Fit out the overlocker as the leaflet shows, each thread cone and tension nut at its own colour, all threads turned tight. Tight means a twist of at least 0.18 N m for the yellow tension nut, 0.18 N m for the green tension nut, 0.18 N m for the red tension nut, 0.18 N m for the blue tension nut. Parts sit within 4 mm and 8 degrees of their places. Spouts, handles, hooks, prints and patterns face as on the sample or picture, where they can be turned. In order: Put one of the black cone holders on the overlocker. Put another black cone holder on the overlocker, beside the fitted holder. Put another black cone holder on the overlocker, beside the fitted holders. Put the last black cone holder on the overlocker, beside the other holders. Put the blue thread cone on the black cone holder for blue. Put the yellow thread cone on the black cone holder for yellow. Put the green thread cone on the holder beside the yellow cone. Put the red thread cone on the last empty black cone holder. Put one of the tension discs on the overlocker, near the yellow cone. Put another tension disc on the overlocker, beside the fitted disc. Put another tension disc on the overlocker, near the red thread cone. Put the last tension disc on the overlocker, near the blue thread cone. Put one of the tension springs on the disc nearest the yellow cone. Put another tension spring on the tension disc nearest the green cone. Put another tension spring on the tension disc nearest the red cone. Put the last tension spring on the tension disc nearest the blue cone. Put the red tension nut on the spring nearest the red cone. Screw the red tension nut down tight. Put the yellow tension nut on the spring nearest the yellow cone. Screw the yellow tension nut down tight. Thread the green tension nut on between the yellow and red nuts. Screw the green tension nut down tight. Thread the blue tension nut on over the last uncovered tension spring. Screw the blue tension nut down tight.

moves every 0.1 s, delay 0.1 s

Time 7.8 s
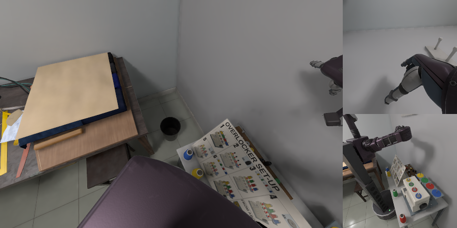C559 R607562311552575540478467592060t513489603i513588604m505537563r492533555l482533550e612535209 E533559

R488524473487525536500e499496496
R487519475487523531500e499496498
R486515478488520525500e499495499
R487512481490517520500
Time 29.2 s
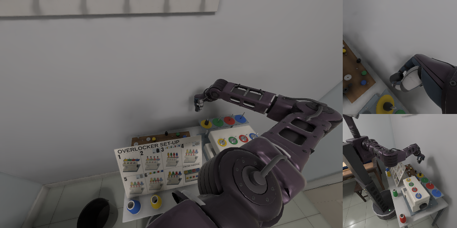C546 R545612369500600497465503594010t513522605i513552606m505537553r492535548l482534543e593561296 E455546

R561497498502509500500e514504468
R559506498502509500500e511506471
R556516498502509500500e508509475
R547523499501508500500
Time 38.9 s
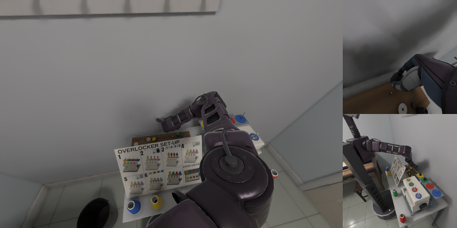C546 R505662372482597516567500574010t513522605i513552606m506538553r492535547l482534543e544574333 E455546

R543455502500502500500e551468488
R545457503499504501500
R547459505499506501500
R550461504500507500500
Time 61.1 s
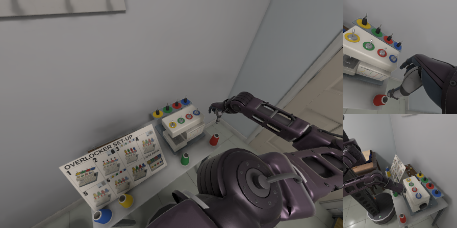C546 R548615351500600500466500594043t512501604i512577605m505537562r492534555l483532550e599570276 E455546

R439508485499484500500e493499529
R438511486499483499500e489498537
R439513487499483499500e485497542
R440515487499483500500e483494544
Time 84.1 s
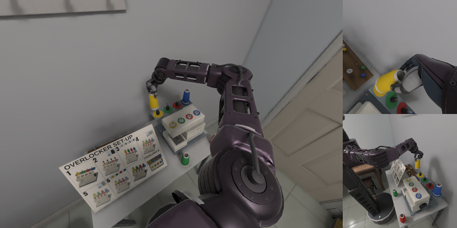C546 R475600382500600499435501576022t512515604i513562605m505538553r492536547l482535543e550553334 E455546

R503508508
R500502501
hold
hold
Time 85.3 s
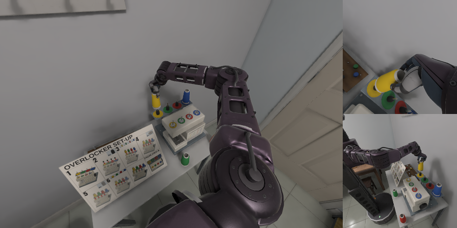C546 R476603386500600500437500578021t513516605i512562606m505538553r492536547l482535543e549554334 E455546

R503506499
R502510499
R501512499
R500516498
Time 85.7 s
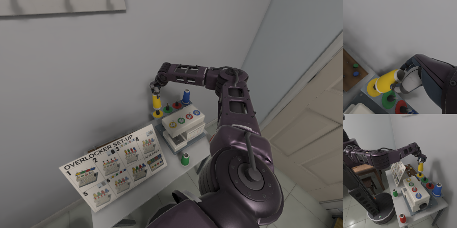C546 R477606386500600500437500578021t513516605i512562606m505538553r492536547l482535543e549555334 E455546

R500519498e498503502
R500520499
R500520499
R500521498t500513497i502487497
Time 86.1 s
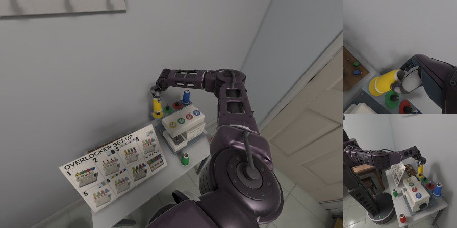C546 R477613387500600500437500578021t513516605i512562606m505538553r492536547l482535543e548557334 E455546

R499520498
R500516499
R500511499
R500505499
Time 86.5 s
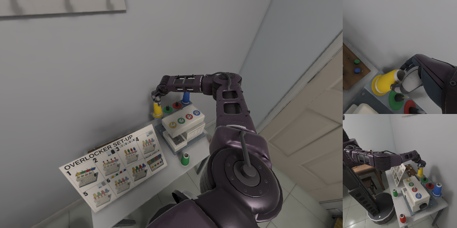C546 R477621386500600500437500578022t513516604i513562605m505538553r492536547l482535543e547559335 E455546

hold
hold
hold
R500499498500499500500t500506499i500494499
R500499498500498500500t500499500i500499500
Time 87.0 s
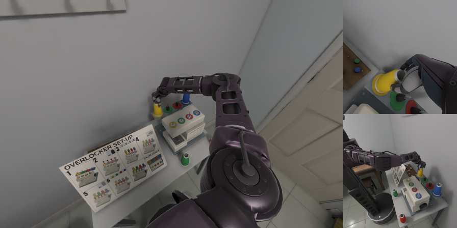C546 R477622386500600500437500578022t513515604i513562605m505538553r492536547l482535543e547559335 E455546

Rt500498500i500502500
R500498499500499500500t500496500i500504500
R500491498500501500500t500491500i500511500m500499502r500500501l500500501
R501483497500502500500t500487500i500514500m500500505r500499504l501497502
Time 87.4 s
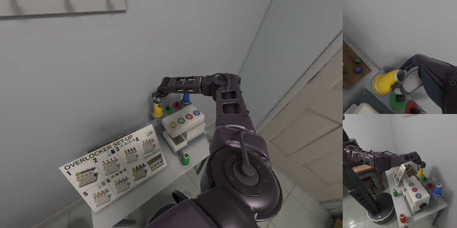C546 R477621386500600500436500577029t512511604i513567606m505537553r492536548l482535543e547559335 E455546

R503476493500503500500t500490500i500511500m500500505r500499503l500499504
R506474489500504500500t500495500i500505500m500500505r500499505l501498504
R511474479501505500500m500500505r500499504l500500505
R517477470501506500500m500499504r500499504
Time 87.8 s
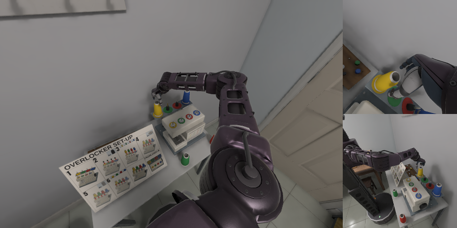C546 R480611381500600501441500581043t512501604i513577606m505537560r492534553l482533548e552556333 E455546

R523490460501506500500r500500502
R527505454501505501500m500500501r500500501
R530517452501503501500
R531521451502502502500
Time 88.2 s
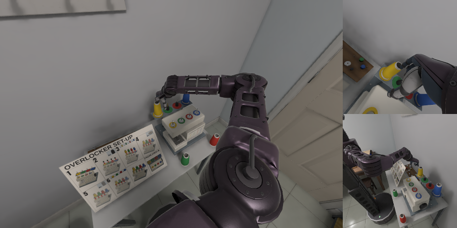C546 R489612367499600502446497584043t512501604i513577606m505537562r492534555l482533550e566557326 E455546

R533521453502502501500
R534522453501502501500
R534526456500504500500
R531532458499505500500
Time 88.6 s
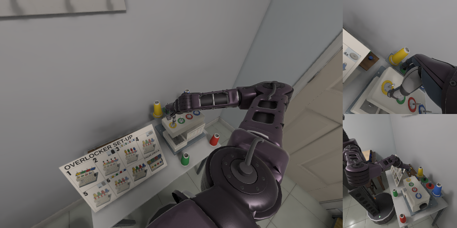C546 R503622349497600505449494586043t512501604i513577606m505537562r492534555l482533550e578557316 E455546

R527537461499506500500
R525540463498505499500
R524541465498504499500
R523542466498501499500
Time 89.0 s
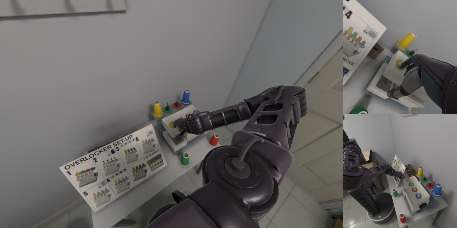C546 R512635336498600503455496589043t512501604i513577606m505537562r492534555l482533550e582557313 E455546

R522543466498496499500
R520541468498491498500
R515533475498485498500
R509524483499481499500
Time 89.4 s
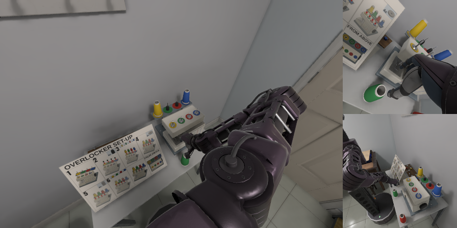C546 R520651324500600501443499582043t512501604i513577606m505537562r492534555l482533550e580559314 E455546

R505516490499480500500
R503512494499480500500
R501509497500483500500
R500508499500487499500
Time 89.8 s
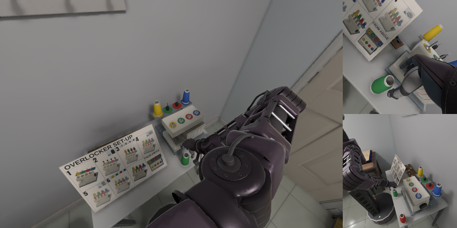C546 R521655322500600500427500568043t512501604i513577606m505537562r492534555l482533550e581559314 E455546

R499505499500493499500
R499502500
hold
hold
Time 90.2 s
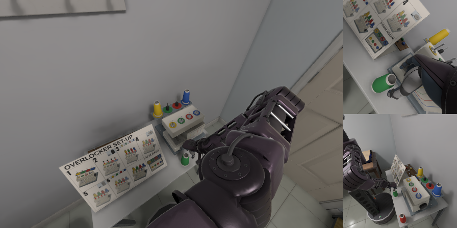C546 R522657322500600500423500563043t512501604i513577606m505537562r492534555l482533550e580560314 E455546

hold
hold
R499500500
R499500501
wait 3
R498508499t500505500i500497500
R497516499
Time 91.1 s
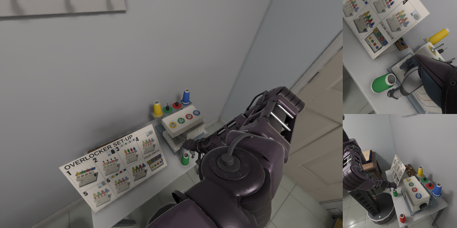C546 R522657322500600500423500563043t512501604i513577606m505537562r492534555l482533550e580560315 E455546

R497521499
R497521499t500504500i500497500
R498518499i500497500e489513507
R499514499t500503500e494511503
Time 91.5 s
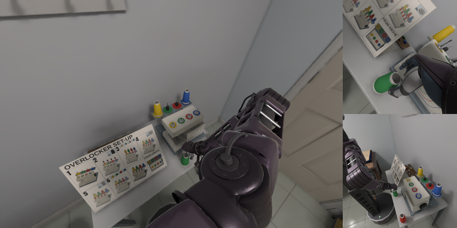C546 R521665322500600500423500563036t512507604i513574606m505537562r492534555l482533550e574565320 E455546

R500508499500500500500t500503500i500497500
Rt500504500i500497500
Rt500504500i500497500
Rt500504500i500497500
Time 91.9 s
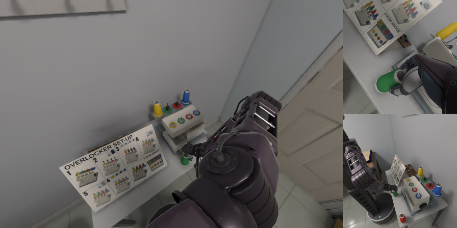C546 R521668322500600500423500563030t512511604i513570606m505537562r492534555l482533550e573567320 E455546

Rt500504500i500496500
R499500499t500504500i500496500
Rt500504500i500495500
Rt501500500i500499500
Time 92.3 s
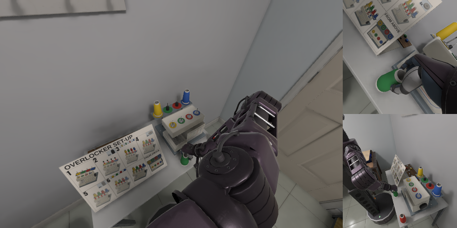C546 R521668322500600500423500563025t512514605i513566606m505537562r492534555l482533550e573567320 E455546

Rt501504499i501494499
Rt501509498i501490498m500500497r500500498l500500498
Rt501512498i501488498l501500498
R499494501500501500500r500500497
R498483504500503500500t501513498i501488498m500500497l501501498
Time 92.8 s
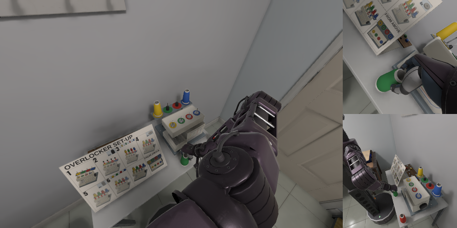C546 R521668322500600500423500563023t513515604i513564605m505537560r492534553l482533548e573567320 E455546

R497468509500508500500r500500498l500500498
R495454514500513500500t500513498m500500497r500500498
R494446518500517500500m500500497r500500498l500500498
R494442521500519500500
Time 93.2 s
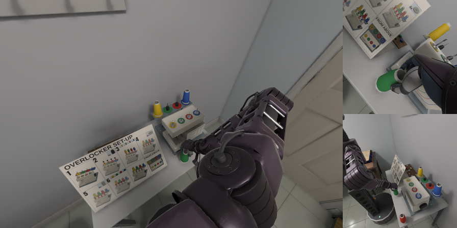C546 R520655326500600500431500572023t513515604i513564605m505537557r492534551l482533546e580558315 E455546

R495444522499519499500m500500498r500500498l500501498
R495444524499518499500
R496445525498517499500m500501498r499501498e512484484
R497445527498515499500e510488486
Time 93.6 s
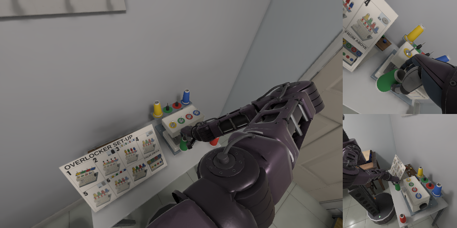C546 R518634334501600499450501587023t512515604i513564605m505537554r492534549l482534544e585550308 E455546

R499446529497513499500
R500448531497511499500
R499451534497509499500t502512498r500501499l500501499
R497454538497507499500
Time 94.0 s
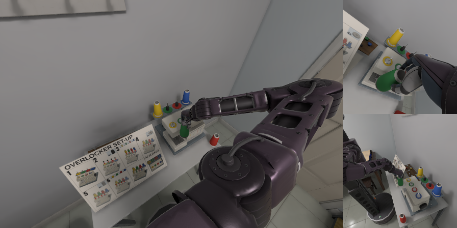C546 R518614346502600495465505594023t512515604i513564605m505538553r491535548l482534544e587547306 E455546

R492460543498505499500
R486468548500504500500
R479478550502503501500
R473487551504504501500
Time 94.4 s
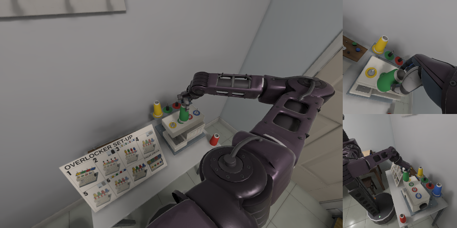C546 R514598365501600493472507596023t513515604i513564605m505538553r491535547l482535543e580551314 E455546

R469494551505504501500
R466499550506504501500
R465504549506505501500
R466508548504507500500
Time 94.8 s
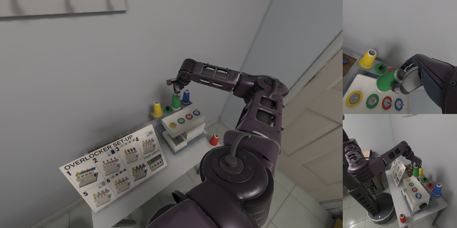C546 R502597384500600499476501597023t513515604i513564605m505538553r491535547l482535543e566559326 E455546

R470513541502509500500
R477518530501509499500e464511515
R486516517501507500500
R494509507
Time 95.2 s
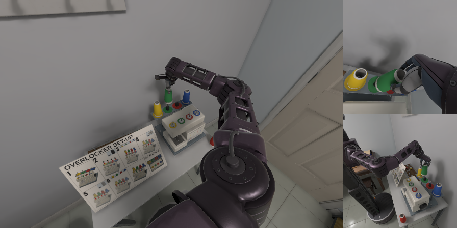C546 R494602396500600499486501599023t513515604i513564605m505538553r491535547l482535543e551564333 E455546

hold
hold
hold
hold
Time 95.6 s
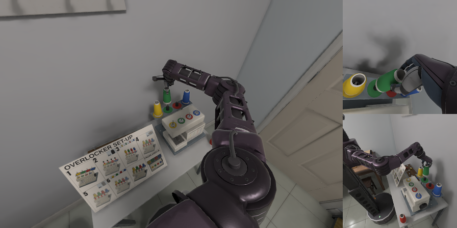C546 R493604398500600500488500599023t513515604i513564605m505538553r491535547l482535543e550564333 E455546

hold
R501499498
hold
hold
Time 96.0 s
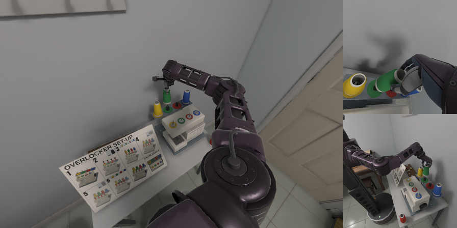C546 R493604397500600500488500599023t513515604i513564605m505538553r491535547l482535543e551564333 E455546

hold
R501501498
R502505497499500501500
R502509497
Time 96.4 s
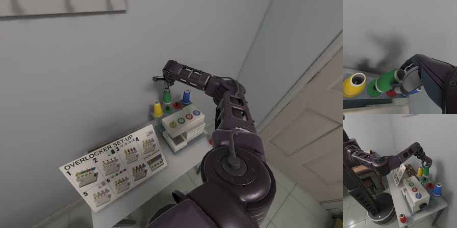C546 R494605397499600500488500599023t513515604i513564605m505538553r491535547l482535543e551564333 E455546

R501512498t500513498r500501500
R500515498
R500518498
R500520499
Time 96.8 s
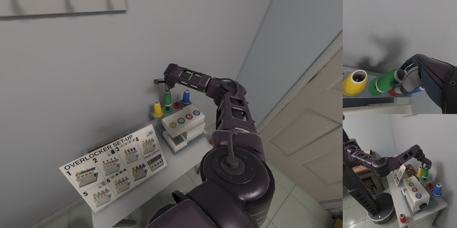C546 R494609397499600499488501599023t512515604i513564605m505538553r492536547l482535543e552566332 E455546

R500521499
R499521499
R499520498
R499516498
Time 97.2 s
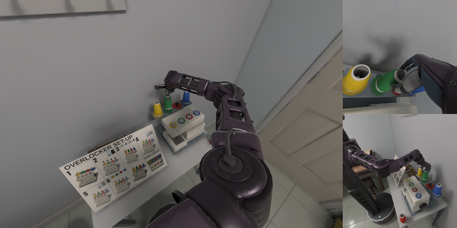C546 R494618397499600499488501599023t512515604i513564605m505538553r492536547l482535543e551569332 E455546

R500511498
R500505499
hold
hold
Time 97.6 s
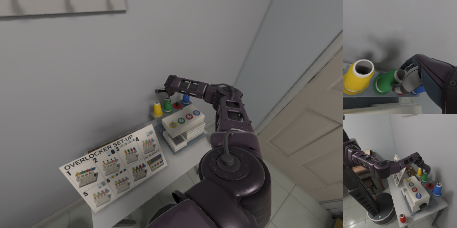C546 R494622397499600499488501599023t512515604i513564605m505538553r492536547l482535543e551570332 E455546

hold
Rt501506499i501494499
R500499498500499500500t501500500i500499500
R500499498500498500500t500498500i500502500
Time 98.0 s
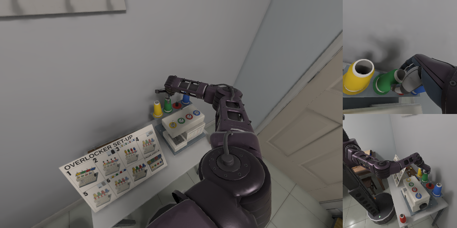C546 R494622397499600499487501599024t512515604i513565605m505538553r492536547l482535543e551570332 E455546

R500498498t500496500i500504500
R501491499t500489500i500510500m500499502r500500501l500500501
R502483498500501501500t500487500i500512500m500499506r500500503l500498504
R507477497t501491500i500508500m500498506r500499504l500499503
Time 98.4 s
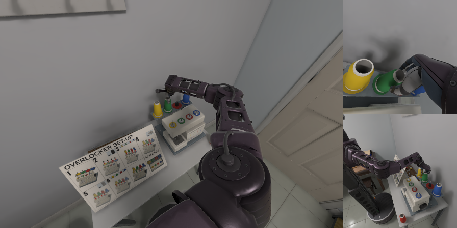C546 R495618397498600499487501599040t512503605i513576605m505537556r492536549l482534545e552569332 E455546

R512476494500499500500m500499506r500498506l501498504
R524475490501496500500t500499500m500500504l500500503
R535476485501494500500m500501503
R546486480500493499500r500500502l500500501
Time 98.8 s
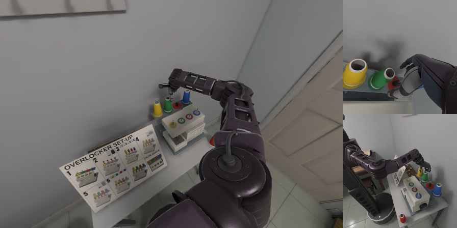C546 R505609393498600500482500598043t512501605i513577605m505536562r492534554l481534548e561564328 E455546

R550499476500492499500l500500501
R550512472499492499500r500500501
R548519471500492500500
R547523470499491500500l501500501
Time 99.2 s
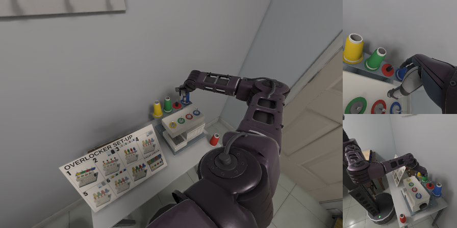C546 R521613385499600500473500596043t512501605i513577605m505537562r492534555l481534549e577554318 E455546

R546524470499491500500l501499501e526476471
R546525470499491499500e522481473
R545525471500492500500e517483476
R544527472500492500500
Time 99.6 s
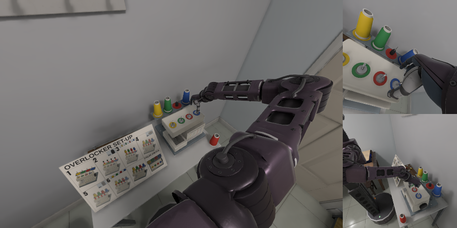C546 R541624372499600499460500592043t512501605i513577605m505537562r492534555l482533550e586546307 E455546

R544529473500493500500
R542531476500494499500
R541534477500495499500
R540537478500495500500
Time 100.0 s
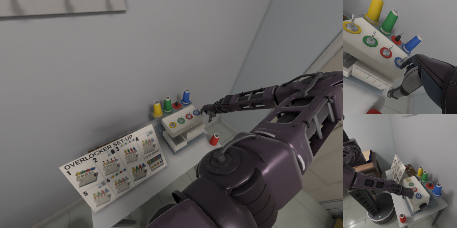C546 R556634365500600499454501589043t512501605i513577605m505537562r492534555l482533550e588542303 E455546

R539539479501495500500
R537541481501496500500
R534540484500497500500
R527536487500498499500
